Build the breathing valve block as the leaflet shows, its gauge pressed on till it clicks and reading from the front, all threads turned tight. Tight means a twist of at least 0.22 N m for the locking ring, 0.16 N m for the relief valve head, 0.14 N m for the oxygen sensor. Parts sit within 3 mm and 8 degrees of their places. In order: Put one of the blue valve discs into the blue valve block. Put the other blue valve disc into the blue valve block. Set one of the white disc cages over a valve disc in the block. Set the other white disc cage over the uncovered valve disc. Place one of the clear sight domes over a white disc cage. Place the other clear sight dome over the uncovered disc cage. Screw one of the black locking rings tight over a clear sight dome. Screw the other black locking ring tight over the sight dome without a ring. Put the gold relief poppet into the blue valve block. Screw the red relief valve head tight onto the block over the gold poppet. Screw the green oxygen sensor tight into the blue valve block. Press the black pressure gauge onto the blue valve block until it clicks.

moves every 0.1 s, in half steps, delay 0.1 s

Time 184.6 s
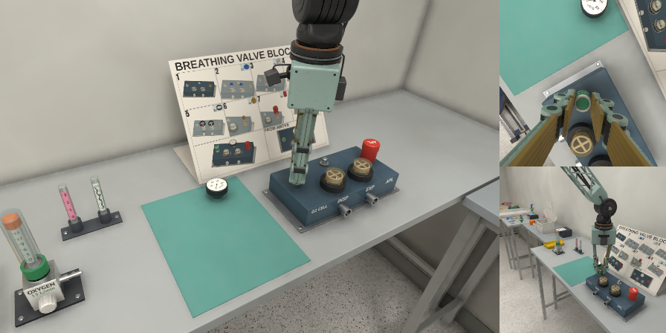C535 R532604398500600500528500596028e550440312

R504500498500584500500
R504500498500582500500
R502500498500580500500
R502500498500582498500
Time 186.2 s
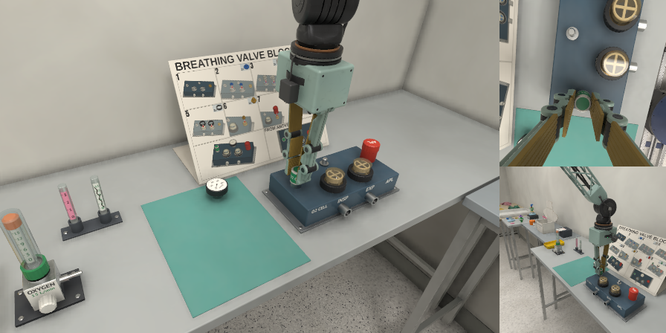C535 R532604398500600500536500407028e550440312

R502500500500582500500
R502500500500582500500
R502500500500582500500
R502500500500582500500
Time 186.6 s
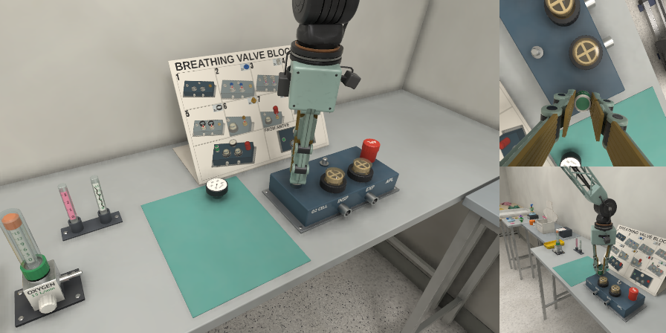C535 R532604398500600500476500403028e550440312

R502500500500576500500
R502500500500564500500
R502498500500548500500
R502498500500530500510
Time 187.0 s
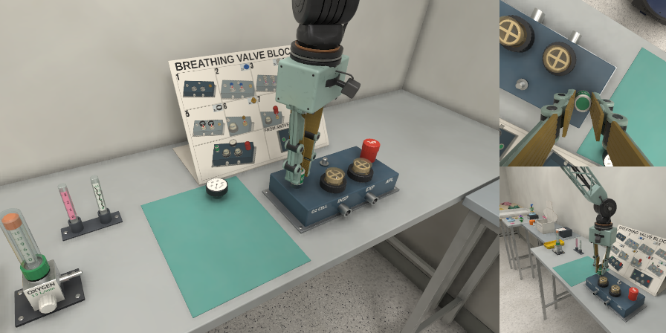C535 R532604398500600500431500428028e550440312

R502498500500516500500
hold
hold
hold
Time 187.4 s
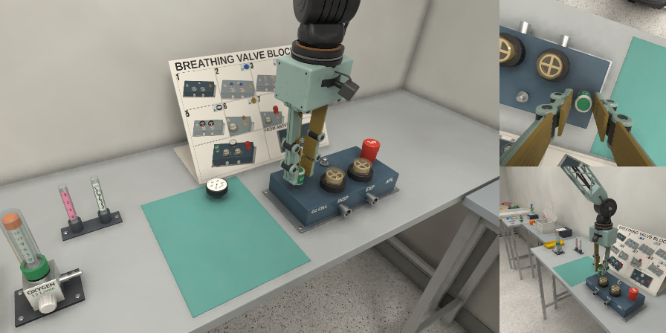C535 R533604398500600500423500436038e551440312

R500500500500478500500
R500500500500446500500
R500500500500424500500
R500500500500420500500
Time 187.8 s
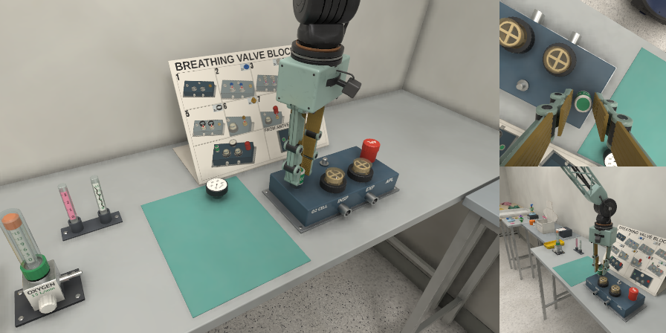C535 R533604398500600500450500413038e551440312

R500500500500420500500
R500500500500420500500
R500500500500420500500
R500500500500420500500
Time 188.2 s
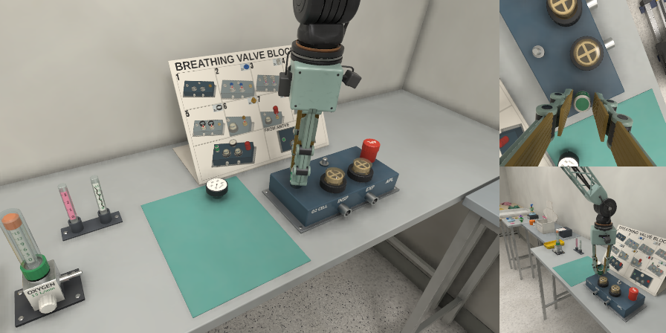C535 R533604398500600500509500400038e551440312

R500500500500418500500
R500500500500420500500
R500500500500420500500
R500500500500420500500
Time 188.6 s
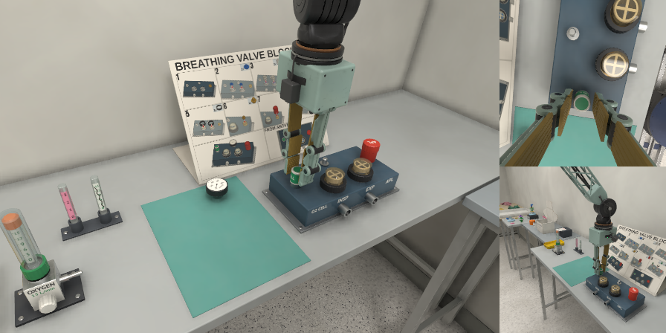C535 R533604398500600500565500424038e551440312

R500500500500420500500
R500500500500420500500
R500500500500420500500
R500500500500420500500
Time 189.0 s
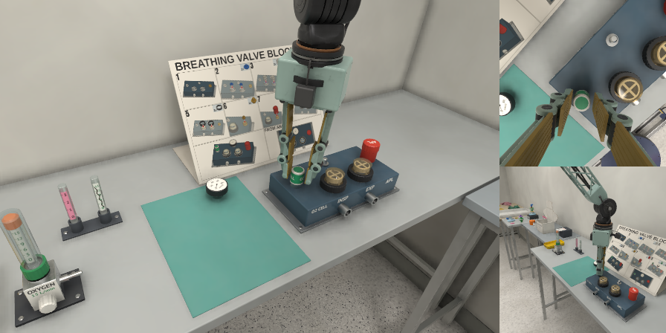C535 R533604398500600500597500476038e551440312

R500500500500420500500
R500500500500420500500
R500500500500420500500
R500500500500420498500
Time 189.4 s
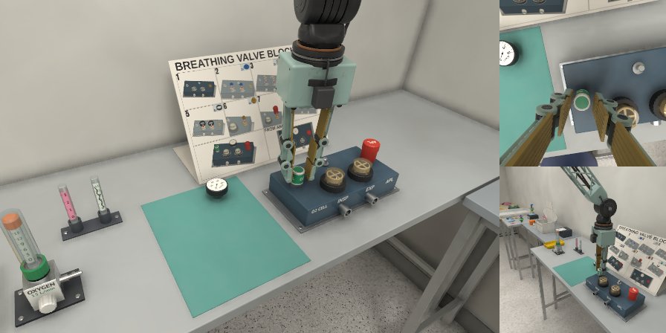C535 R533604398500600500593500536038e551440312

R500500500500428498500
R498500500500442500500
R500500500500458500500
R500500500500474500500
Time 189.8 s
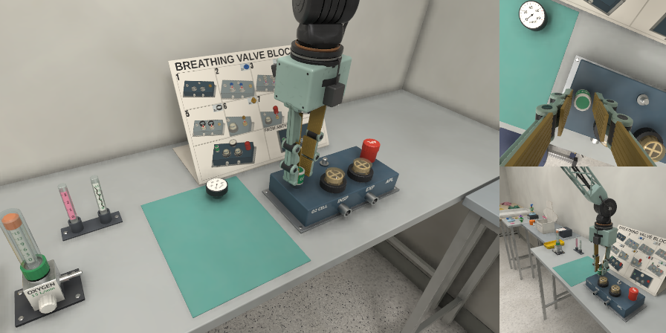C535 R532604398500600500568500574038e550440312

R500500500500488500500
R500500500500496500500
hold
R500500500500500500485
hold
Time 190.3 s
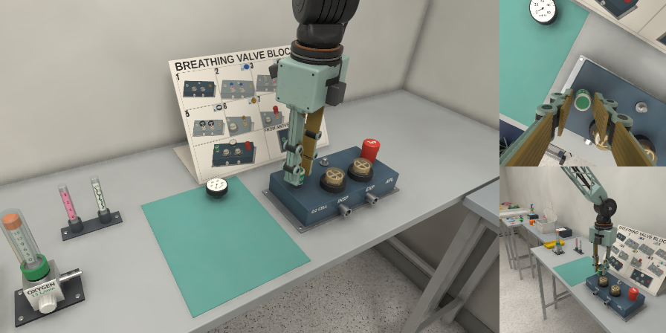C535 R532604398500600500563500578038e550440312

hold
hold
hold
R500500500500500500492
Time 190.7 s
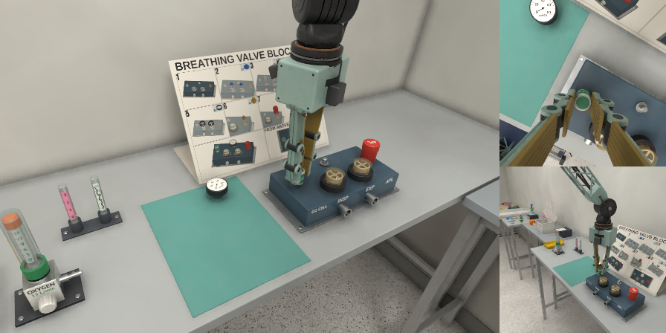C535 R532604398500600500563500578028e550440312

hold
hold
R500500500500534500504
R500500500500568500500
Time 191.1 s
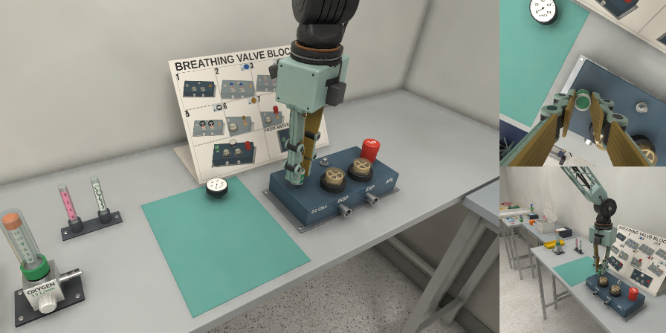C535 R532604398500600500571500571028e550440312

R500500500500580500500
R500500502500578500500
R502500502500578500500
R502500502500580500500
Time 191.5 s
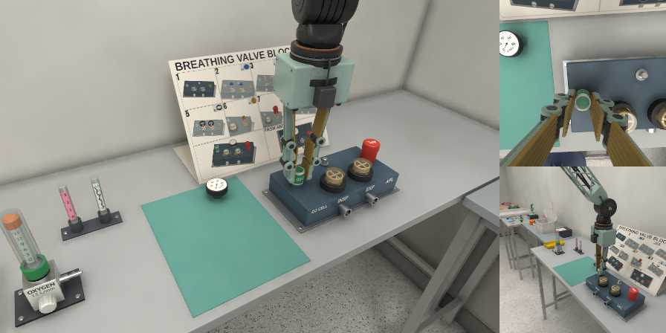C535 R532604398500600500598500518028e550441312

R502500502502580500500
R502500502502578500500
R502500502500578500500
R502500502500578500500
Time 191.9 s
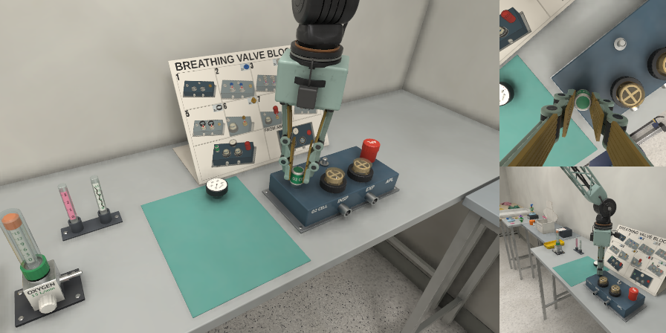C535 R532604398500600500591500459028e550440312

R502500502500580500500
R504500502500580500500
R504500500502578500500
R504500500502578498500
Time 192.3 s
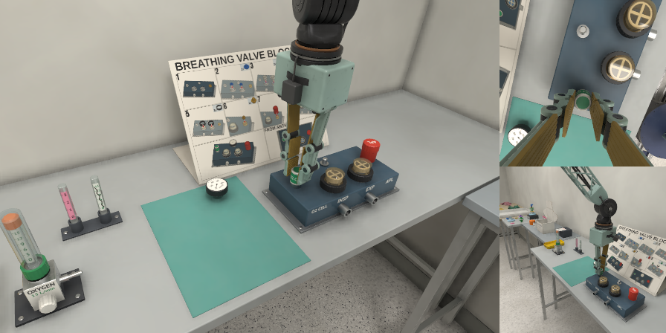C535 R532604398500600500552500414028e550440312

R504500500500578498500
R504500500500580500500
R504500500500580500500
R504500500500578500500
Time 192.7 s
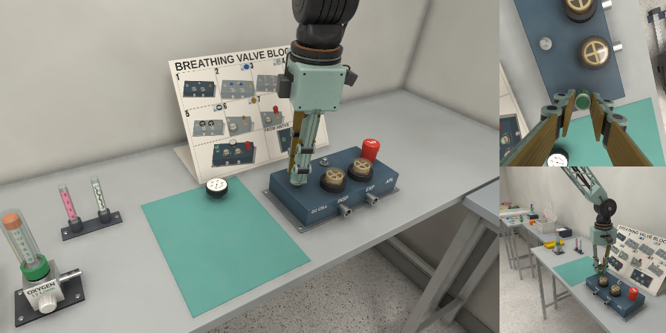C535 R532604398500600500494500400028e550440312

R504500500500576500500
R504500500500572498500
R504500498500566498500
R504500498500554498500
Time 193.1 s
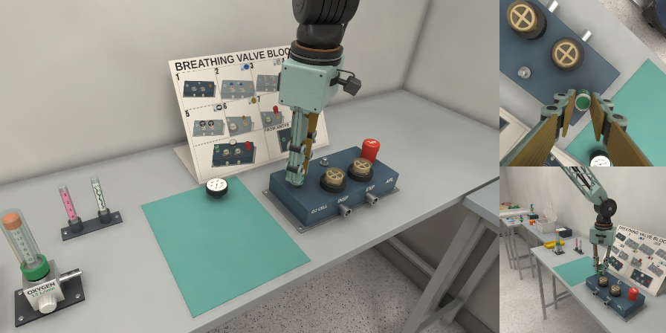C535 R532604398500600500443500418028e550440312

R504500498500542500500
R502500500498532500500
R500500502498524500492
R500500502500514500500
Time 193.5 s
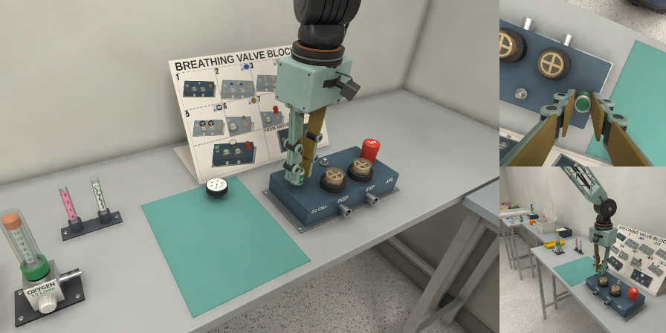C535 R532604398500600499425499434028e551441312

hold
hold
hold
hold
R500500502500508498500
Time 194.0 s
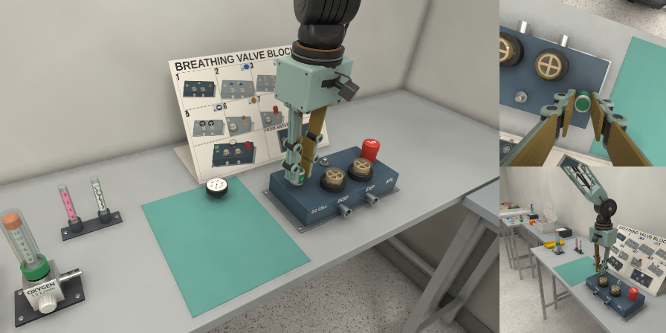C535 R532604398499600500424499436028e551440312

R500500502500516498500
R500500502502518500500
R500500502502516500500
hold
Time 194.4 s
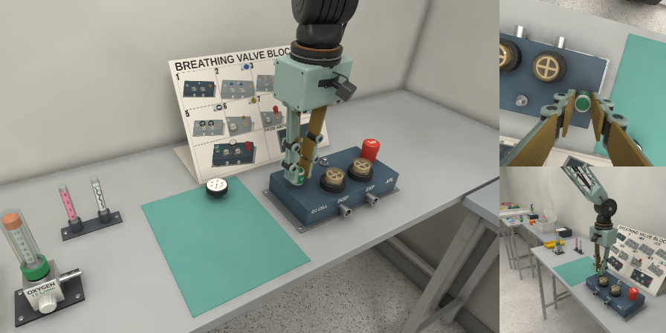C535 R532604398500600500418500443028e550440312

hold
R500500500500500500500
hold
R500500500500500500504
hold
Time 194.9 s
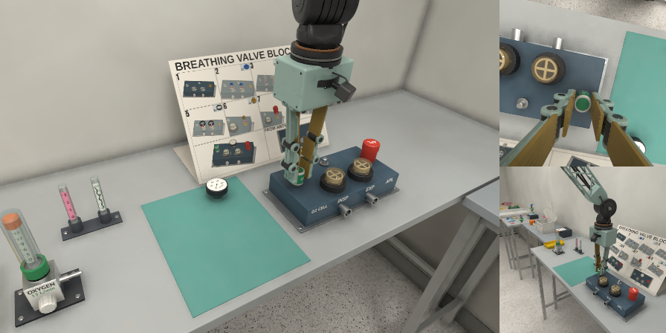C535 R532604398500600500417500444028e550440312

R500500500500500500512
hold
hold
hold
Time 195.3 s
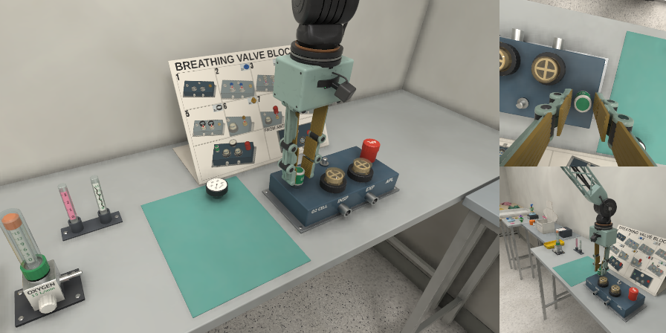C535 R532604398500600500417500444040e550440312

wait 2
R500488500
R498474502500502500500
R488454501
R470448503500500500534
